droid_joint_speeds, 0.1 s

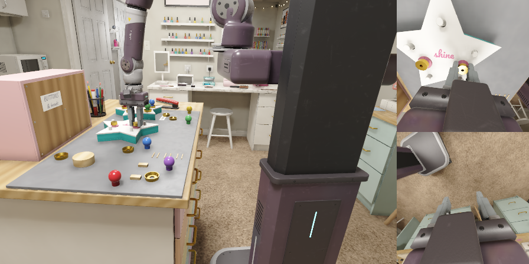R joints 13 22 34 113 0 11 -90, 349 -257 178, 0 0 -100, 98 -22 0, 63. L joints 61 45 40 84 0 11 -77, 236 507 63, 0 0 -100, -28 -96 0, 23. Torso joints 869. Base. Camera -646 351 348, 93 -10 -35, -10 -100 2

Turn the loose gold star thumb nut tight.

[0.00, 0.00, 0.00, 0.01, 0.00, -0.01, 0.00, 0.33, 0.00, 0.01, -0.01, 0.00, 0.04, 0.00, -2.03, 0.87, 0.002, 0.000, 0.000, 0.00]
